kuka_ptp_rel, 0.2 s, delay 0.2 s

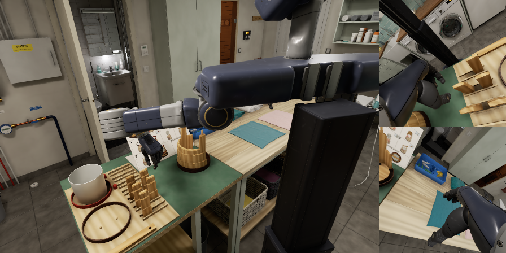R joints 54 67 -64 109 57 -87 23, 500 -200 1232, 0 0 -100, 95 30 0, 96, tips 15 -12 123, 21 106 124, 4 106 125, -13 107 122, -28 104 102. L joints 76 83 -108 75 108 -100 -145, 323 426 1071, 1 1 -100, 81 58 1, 14, tips 15 -26 124, 15 -68 125, 6 -43 74, -10 -40 66, -22 -39 60. Torso joints 790. Base. Camera -469 395 1645, 88 -17 -45, -21 -98 -4

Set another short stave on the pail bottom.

L: PTP_REL {A1 0.19, A2 -0.76, A3 -0.78, A4 -0.25, A5 -1.32, A6 0.42, A7 -1.92}
L: GRIP(14.6)
